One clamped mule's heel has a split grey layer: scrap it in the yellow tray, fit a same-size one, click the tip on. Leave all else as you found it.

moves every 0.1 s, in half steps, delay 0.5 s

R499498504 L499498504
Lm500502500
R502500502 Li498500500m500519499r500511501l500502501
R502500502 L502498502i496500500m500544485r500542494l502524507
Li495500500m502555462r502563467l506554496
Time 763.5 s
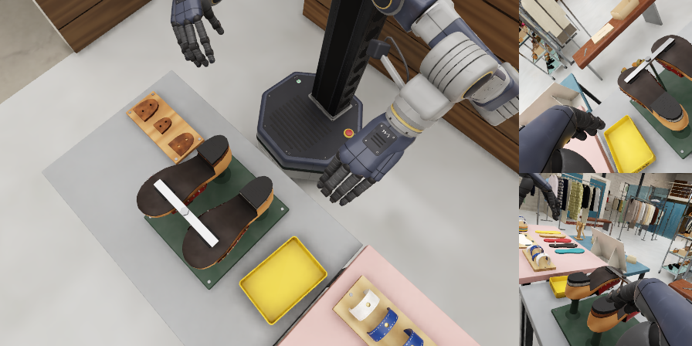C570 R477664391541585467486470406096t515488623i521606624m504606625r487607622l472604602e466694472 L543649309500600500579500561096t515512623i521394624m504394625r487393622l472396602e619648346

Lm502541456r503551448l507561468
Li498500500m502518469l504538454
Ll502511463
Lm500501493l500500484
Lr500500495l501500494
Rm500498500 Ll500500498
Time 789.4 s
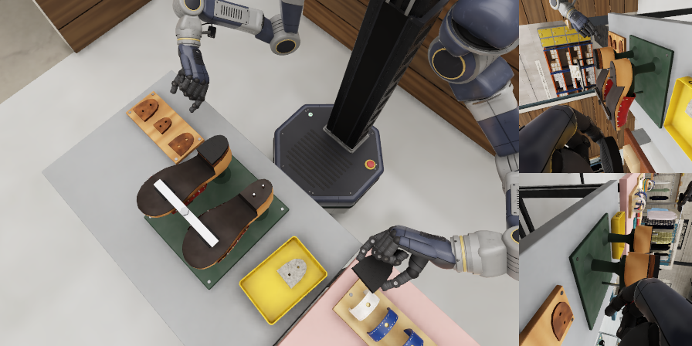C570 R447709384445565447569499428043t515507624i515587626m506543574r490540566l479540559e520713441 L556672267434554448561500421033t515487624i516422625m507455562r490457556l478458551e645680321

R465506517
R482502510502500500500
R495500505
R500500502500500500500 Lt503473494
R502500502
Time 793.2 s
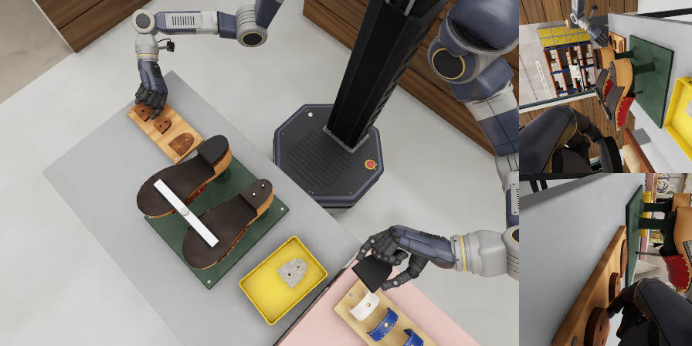C570 R415732390446564446571501429035t515513624i515582626m506543574r490540566l479540559e496707443 L556671267434554448561500421033t515486624i515422625m507455562r490457556l478458551e645680321

Rt501517498i502483498m500500497r500500497
Rm500500497r500500497l501501498
Rm500500497r500500497l501501498
R502498502m500500497r500500497l500501498
R502488502
R502476502m500500497r500501497l500500498
R502454500 L502498502
R504434499m500500497l500501498
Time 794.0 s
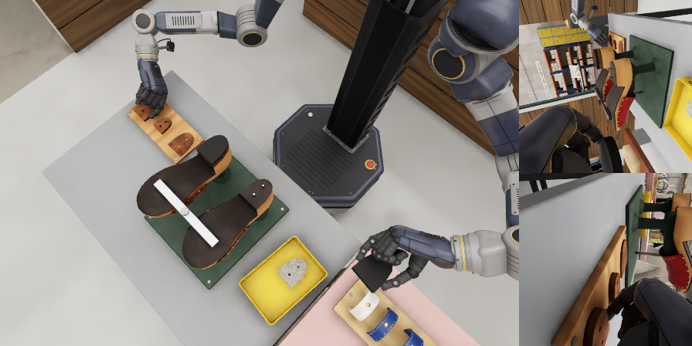C570 R415732390446564446571501429032t515515624i515580625m506543569r490540561l479540556e496707443 L556671267434554448561500421033t515486624i515422625m507455562r490457556l478458551e645680321

R515416496
R527404494m500501498r499501499l500501498
R542402490498498500500
R554406487
R561410482m500501500r500502499
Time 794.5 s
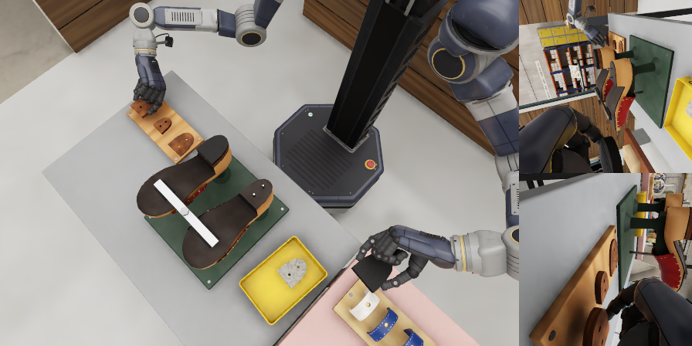C570 R416725390446564446571501429032t515514624i516580626m506543565r490541557l479541553e495706443 L556671267434554448561500421033t515486624i515422625m507455562r490457556l478458551e645680321

R566416475
R569426465
R575438454
R577456440
R578472432
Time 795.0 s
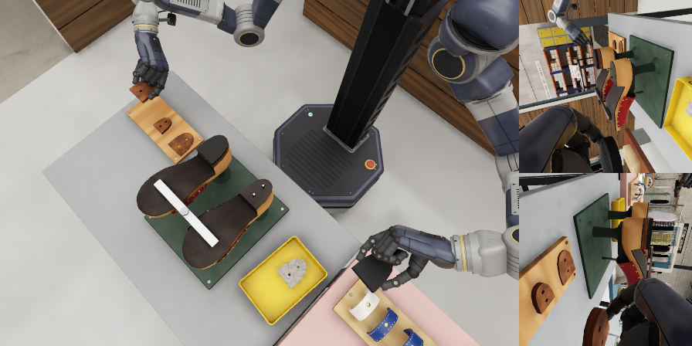C570 R426700387446564446571501430032t515514624i516579626m506544563r490542556l478542551e494706443 L556671267434554448561500421033t515486624i515422625m507455562r490457556l478458551e645680321

R577484426
R576494422e514506484
R574498421e512504484
R574498421
R574498421
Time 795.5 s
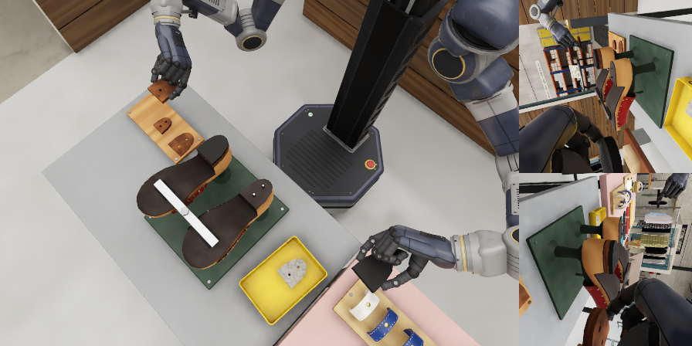C570 R446683374446564446571501430033t515514624i516579626m506545563r490543556l478542550e494706439 L556671267434554448561500421033t515486624i515422625m507455562r490457556l478458551e645680321

R574498421t502517497
R574498421
R574498421
R574498421
R573498423
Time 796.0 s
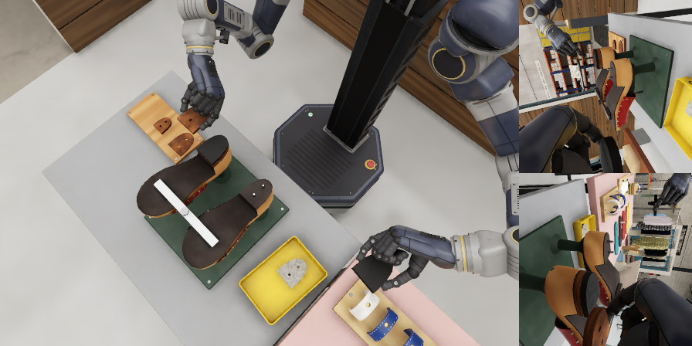C570 R466682352446564446571501430033t515514624i516579626m506545563r490543556l478542550e498707433 L556671267434554448561500421033t515486624i515422625m507455562r490457556l478458551e645680321

R573498423
R569502427
R555516441
R538530461
R517532480
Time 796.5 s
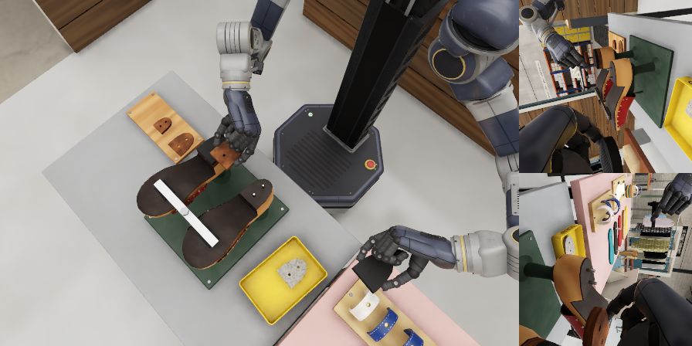C570 R487682329446564446571501430032t516515624i516580626m506545563r490543556l478542550e497705423 L556671267434554448561500421033t515486624i515422625m507455562r490457556l478458551e645680321

R505526495
R500516502
hold
hold
hold
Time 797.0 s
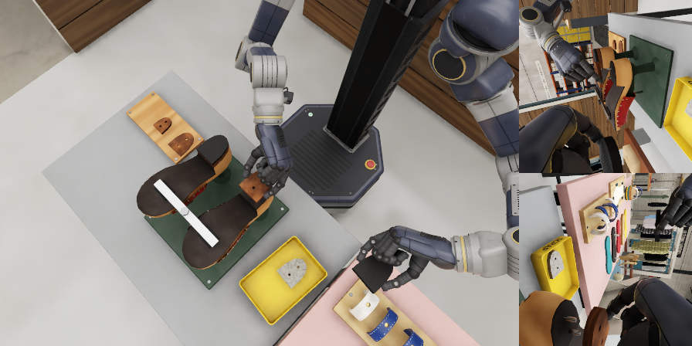C570 R502686313446564446571501430032t516515624i516580626m506545563r490543556l478542550e498702412 L556672267434554448561500421033t515486624i515422625m507455562r490457556l478458551e645680321

hold
hold
R499498504
R497496504
hold
R499498504
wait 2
R500500502500502498500
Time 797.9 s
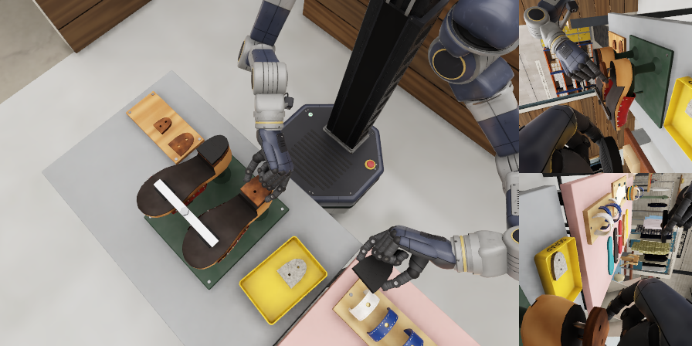C570 R502689313446564445571500430032t516515624i516580626m506545563r490543556l478542550e499704414 L556671267434554448561500421033t515486624i515422625m507455562r490457556l478458551e645680321

R498502502
R498504502
R500504502
R500506502
R500508502
R499508504
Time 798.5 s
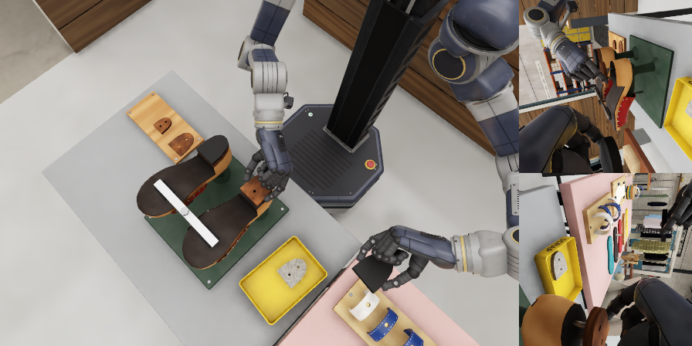C570 R501689313446565446571500429032t516515624i516580626m506545563r490543556l478542550e499703414 L556671267434554448561500421033t515486624i515422625m507455562r490457556l478458551e645680321

R499508504
R501508504502500500500
R500508502
R500508502
R501508504
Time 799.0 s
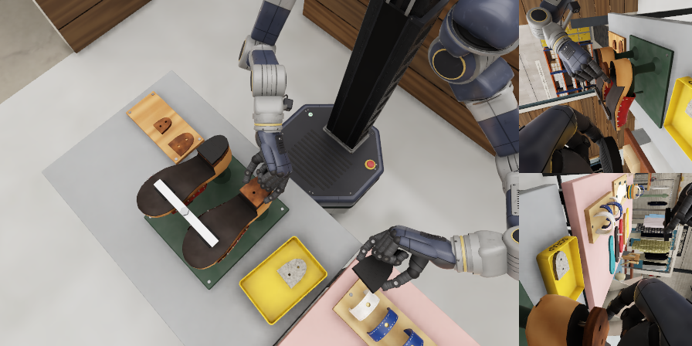C570 R501691312446565446571500429032t516515624i516580626m506545563r490543556l478542550e500704415 L556671267434554448561500421033t515486624i515422625m507455562r490457556l478458551e645680321

R501508504
R501508504
hold
hold
Rt501512498i501487498
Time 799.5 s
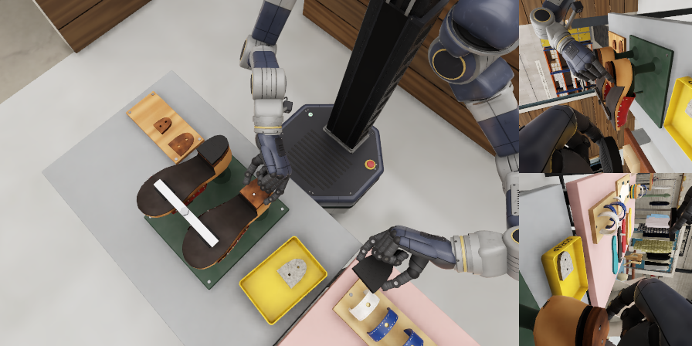C570 R501693312446565447571501429032t516515624i516580626m506545563r490543556l478542550e501705416 L556672267434554448561500421033t515486624i515422625m507455562r490457556l478458551e645680321

Rt500504500i500496500 L499498504
Rt500499500i500501500 L493498509
Rt500498500i500502500 L486500516
Rt501497500i501503500 L474502525500498500500e498502500
R499496504t501496500i501504500 L463502533502496498500
R500486502t500491500i500508500m500499505r500498504l500498504 L450504543
R500474502t500493500i500506500m500500506l500499503 L438506554500496498500
